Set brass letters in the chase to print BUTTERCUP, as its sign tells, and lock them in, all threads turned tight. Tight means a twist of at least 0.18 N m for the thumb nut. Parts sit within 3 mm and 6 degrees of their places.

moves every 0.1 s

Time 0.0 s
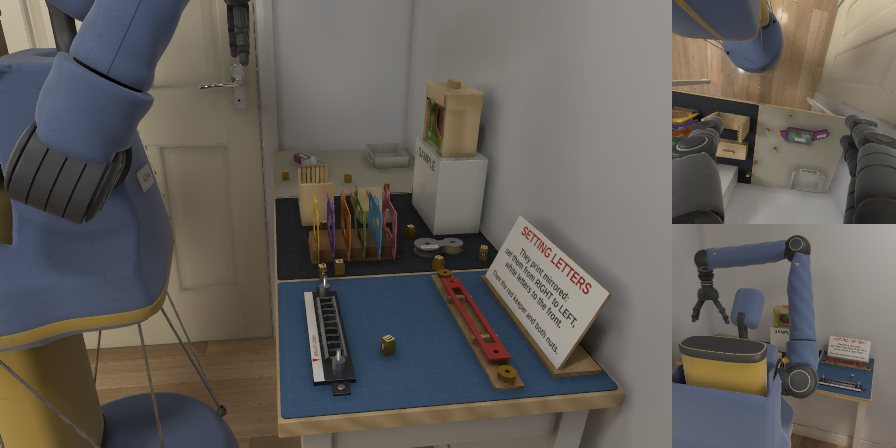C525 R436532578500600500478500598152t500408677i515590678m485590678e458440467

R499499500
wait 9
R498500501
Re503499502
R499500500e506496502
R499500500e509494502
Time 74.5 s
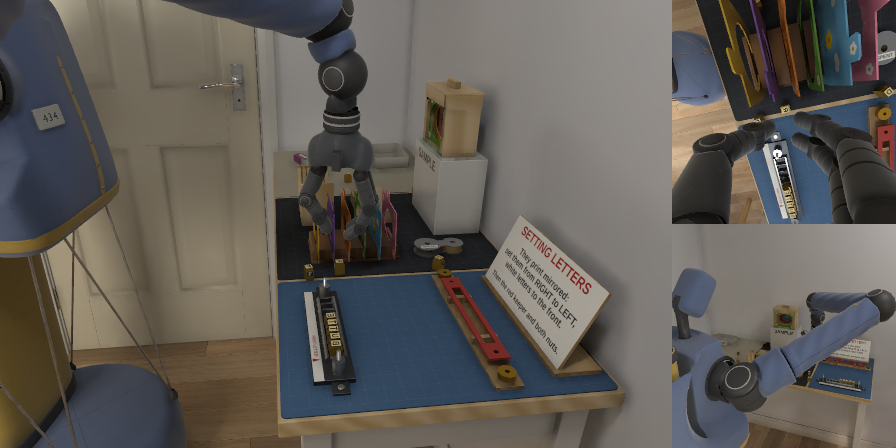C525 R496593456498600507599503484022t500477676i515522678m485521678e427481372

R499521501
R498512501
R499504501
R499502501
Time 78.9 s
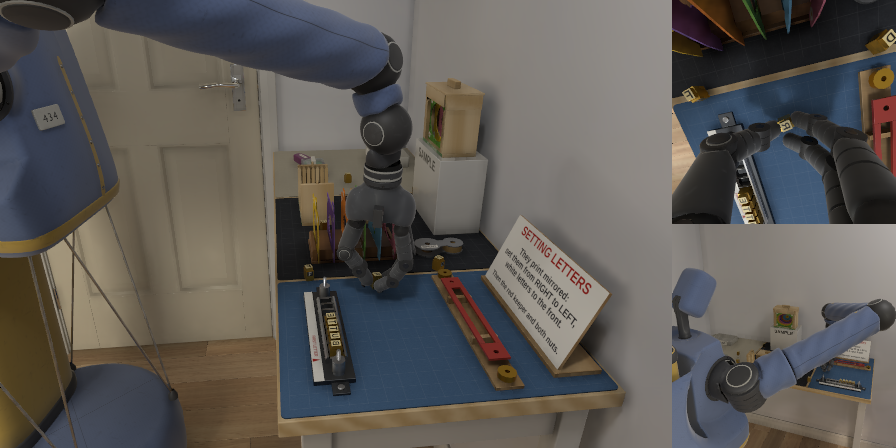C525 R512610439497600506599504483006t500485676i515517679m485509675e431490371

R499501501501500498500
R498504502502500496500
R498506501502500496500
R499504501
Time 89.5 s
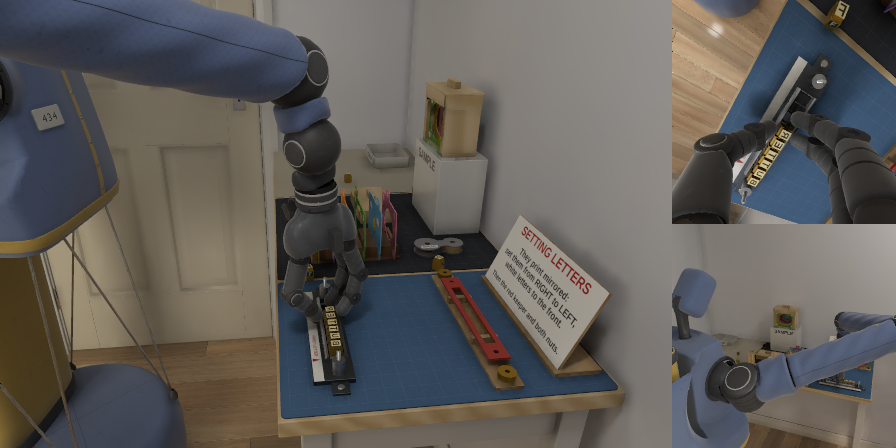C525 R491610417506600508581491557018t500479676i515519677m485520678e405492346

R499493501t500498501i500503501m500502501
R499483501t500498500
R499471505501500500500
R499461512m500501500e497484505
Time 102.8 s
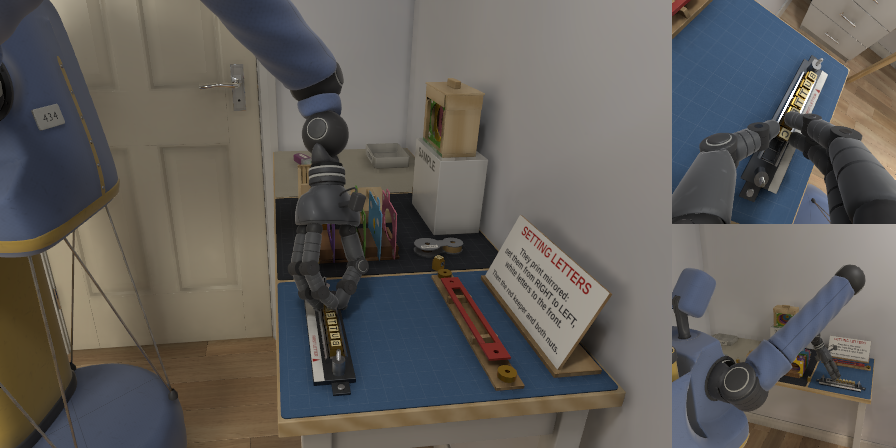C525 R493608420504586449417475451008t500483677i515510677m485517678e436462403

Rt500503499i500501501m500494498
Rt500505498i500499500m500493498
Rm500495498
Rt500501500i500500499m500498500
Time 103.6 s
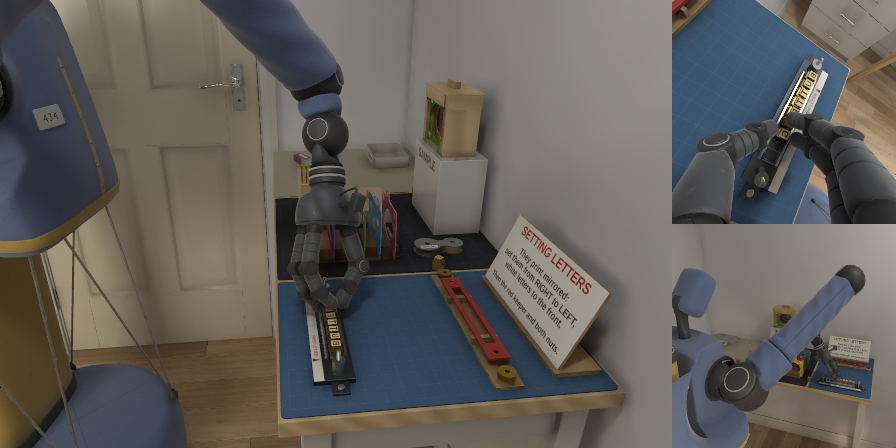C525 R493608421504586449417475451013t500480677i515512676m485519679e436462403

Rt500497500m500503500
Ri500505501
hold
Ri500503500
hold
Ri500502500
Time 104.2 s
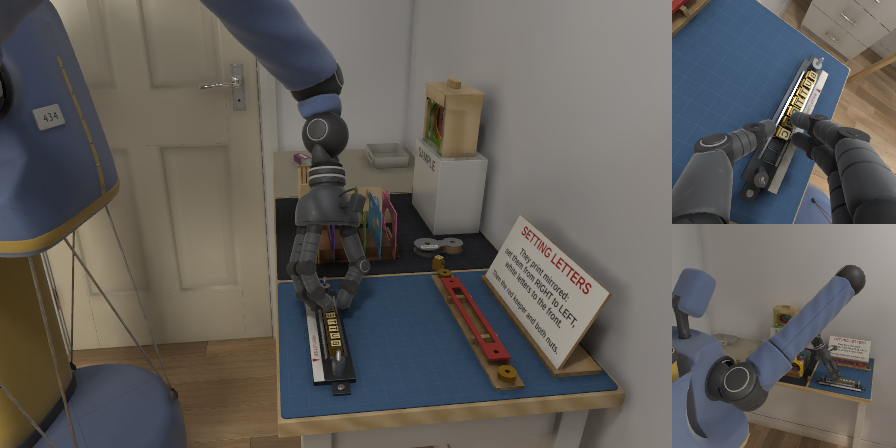C525 R493609420504586449417475451020t500478677i515518677m485521679e436462403

hold
R499497501t500499500i500503501
R499489501m500501499
R499479502
R499467508502501499500
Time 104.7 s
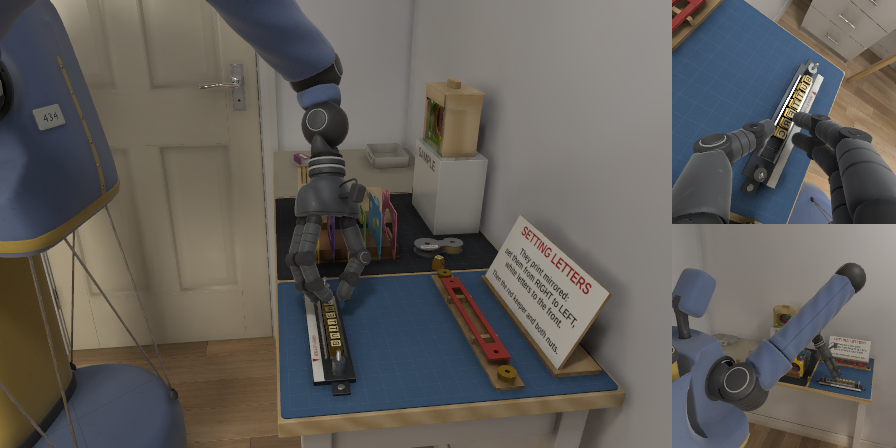C525 R493605421504586449417475451022t500477677i515520678m485522678e434460403

R498460515505503499500i500501500e483480495
R497459527507505498500e484480498
R497463539508506498500e488485501
R498469547510506498500e492491502
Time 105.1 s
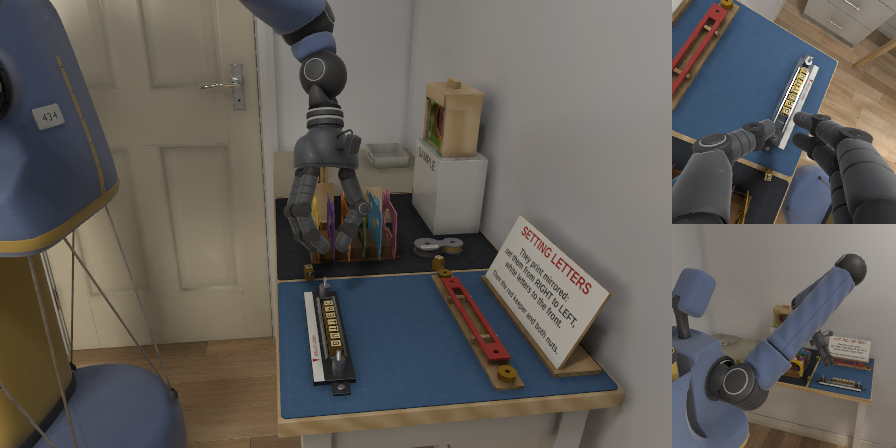C525 R492587434504591459413483454022t500477677i515521678m485522678e427451402

R498473550511507498500e495494501
R497476552512508499500e498497499
R496480554513509499500e500502497
R496486555513509499500e503506497
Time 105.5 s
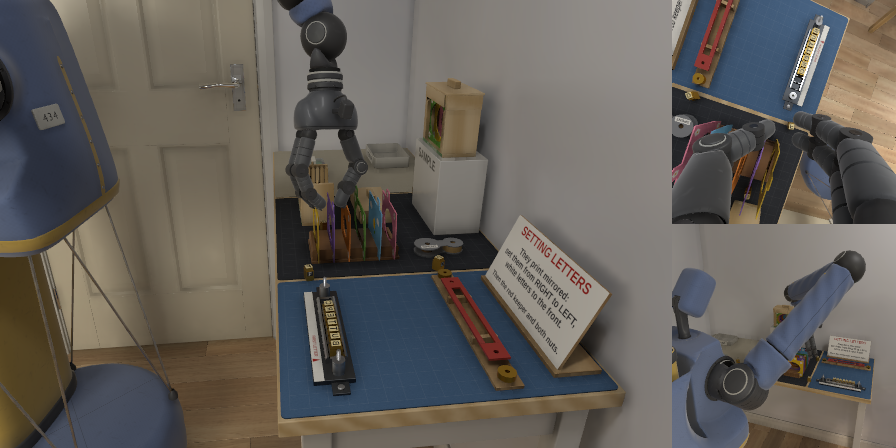C525 R491578456502597475407493463023t500477677i515521678m485522678e425448403

R497491555513509499500e507510497
R497496557514510500500e511514497
R497500557513510500500e513517497
R496502557513508500500e515519500
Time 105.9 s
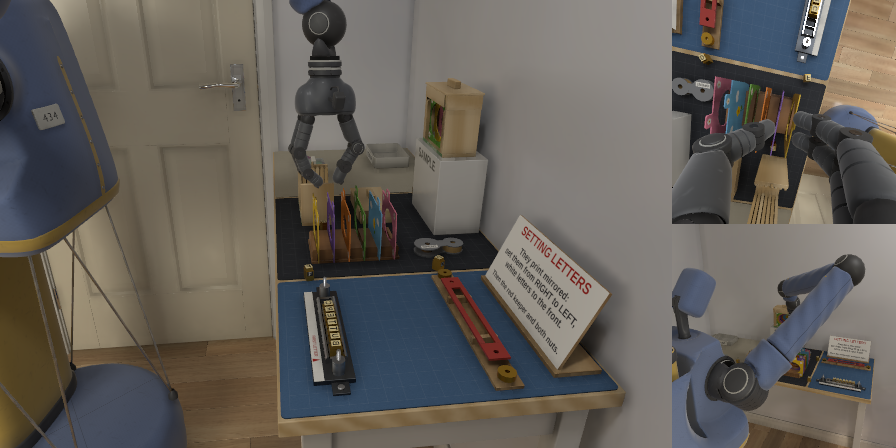C525 R490577478501599490403498474023t500477677i515521678m485522678e429452403

R496503556512507501500e516519503
R497503554510507501500e517518506
R497504550508506501500e517517509
R497505541507504501500e515515508
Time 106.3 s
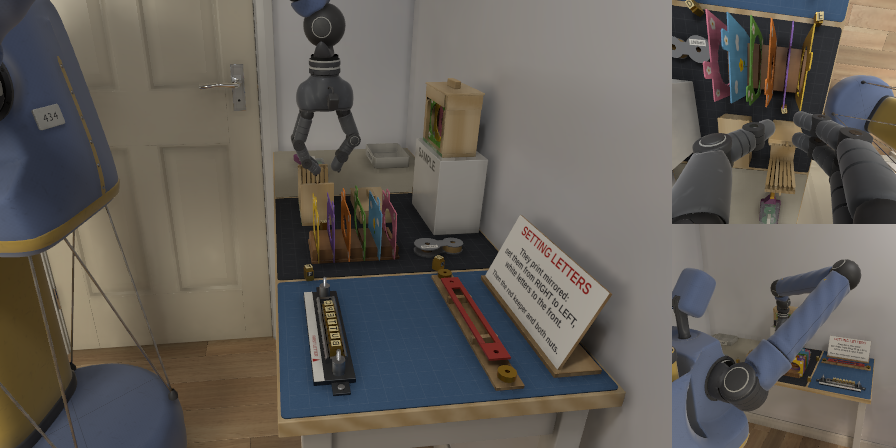C525 R489578502499600504401500484023t500477677i515521678m485522678e435457408

R498505531505503500500
R498507517
R498508507
R499506501
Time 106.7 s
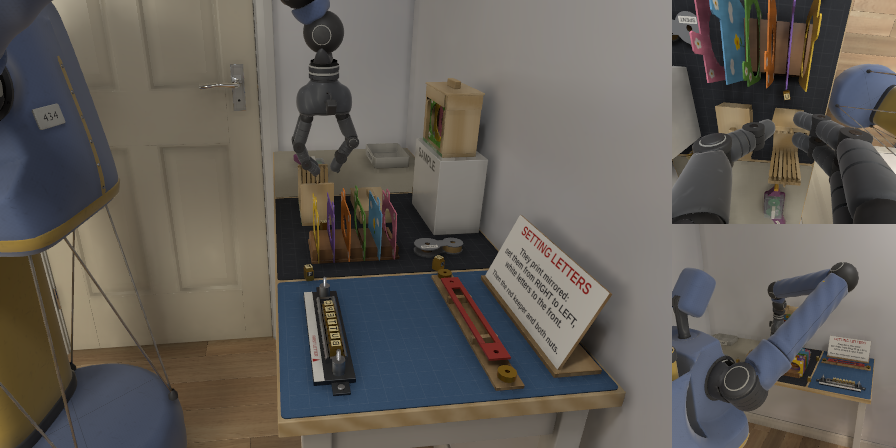C525 R488581508500600507401501486023t500477677i515521678m485522678e438461410

hold
R499500501
hold
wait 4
R499503498
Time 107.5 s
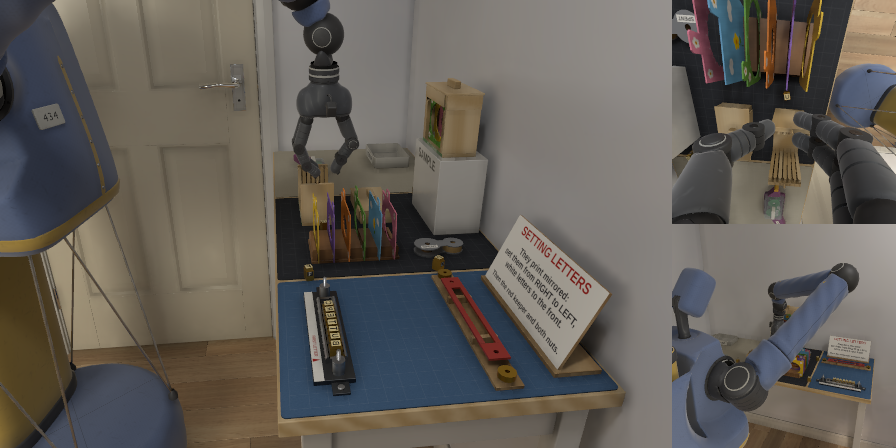C525 R488582508500600508401501486023t500477677i515521678m485522678e439461410

R498508495
R498515495
R499521498501500500500
R499528500
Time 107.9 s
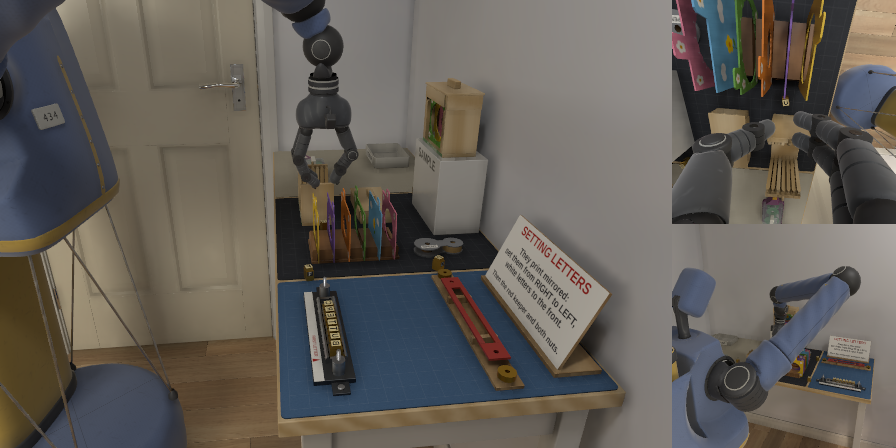C525 R488589506499600508401501486023t500477677i515521678m485522678e441466408

R499532501500500500500e512519502
R499535501e512519504
R499534501
R499530501
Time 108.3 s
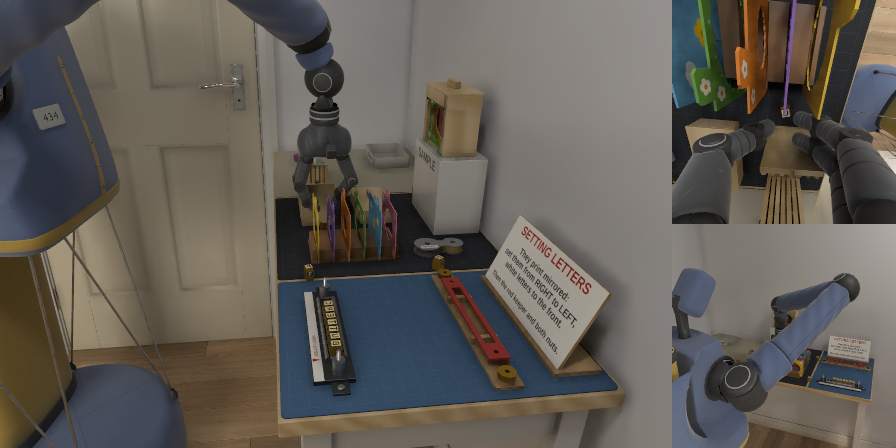C525 R488603506499600508401500486023t500477677i515521678m485522678e445474409

R499525501
R499518501
R499511501
R499506501
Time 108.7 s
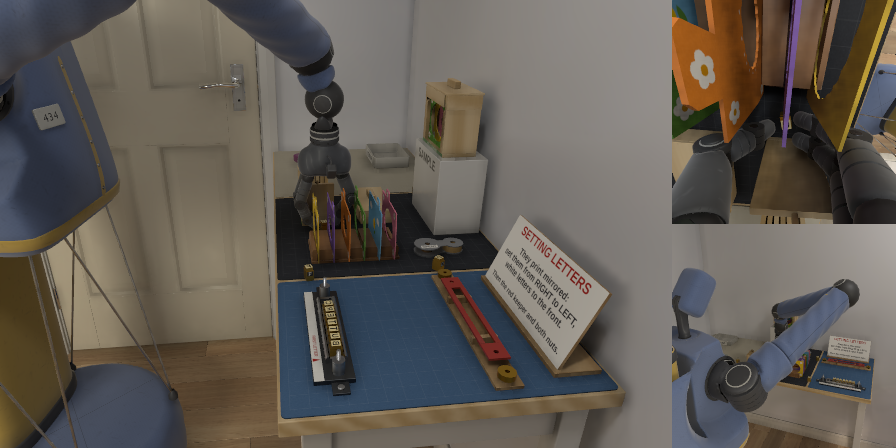C525 R488612506499600508401500486023t500477677i515521678m485522678e448479409

R499502501
R499500501
Rt500505500i500496500m500496500
Rt500506500
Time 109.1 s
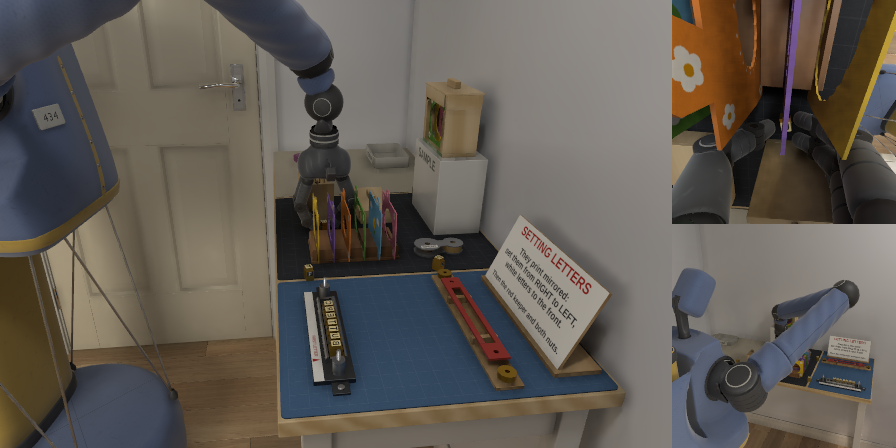C525 R488613506499600508401501486021t500477677i515521678m485522678e449480409

Ri500496500m500496500
Rt500505500i500496500m500495500
Ri500496500
Rt500502499i500499500m500499500
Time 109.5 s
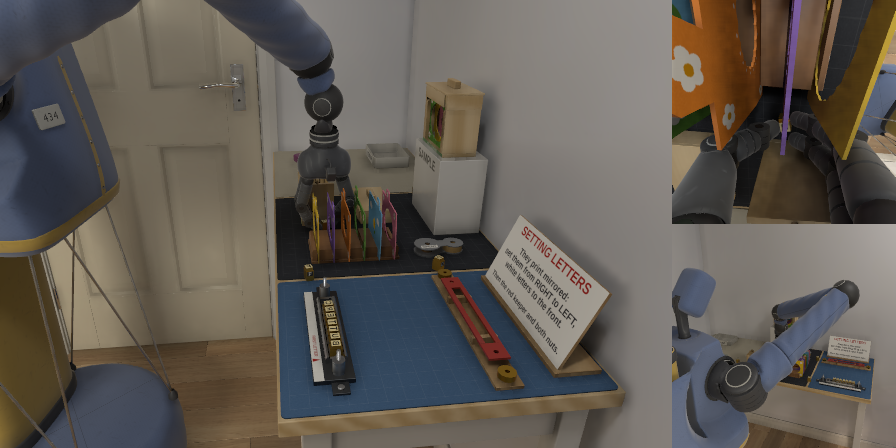C525 R488613506499600508401501486010t500484677i515517678m485516678e449480409

Rt500504498i500498499m500499499
Rt500507497i500496498m500497498
Rt500508497i500494497m500495498
Ri500494497
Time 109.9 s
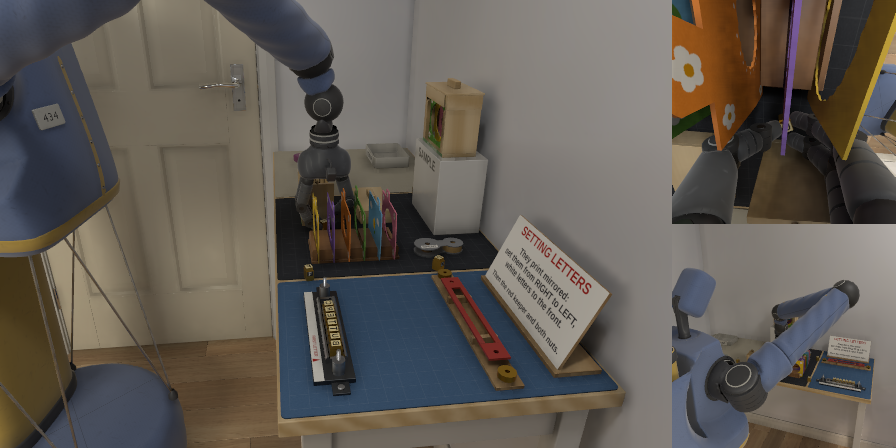C525 R488613506499600508401501486005t500487675i515516678m485513676e449480409

Rt500506498i500492497m500496499
R499497501i500491497
R499488501
R499477501e493487499
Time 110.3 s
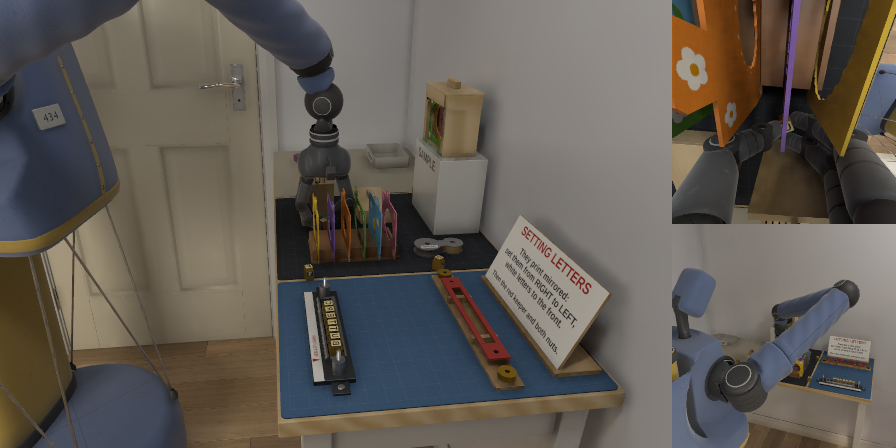C525 R488612506499600508401501486003t500488675i515516678m485510676e448479409

R499463501e488477498
R499452500t500504499i500492498
R500443499m500501501
R501439498t500503499i500493498e481470497
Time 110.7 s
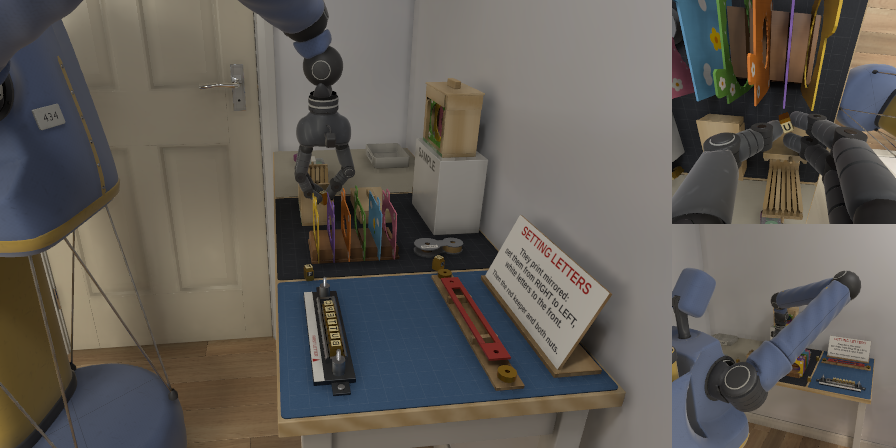C525 R488593506500600509401501486003t500488676i515516678m485510676e442468407

R502437494499499501500t500503499i500494498m500502501e478467498
R503438490499497501500t500501499i500495498e477469497
R507441482499494501500t500500499i500496499m500503501e475472493
R510448472500491500500t500499500i500497499e475475489
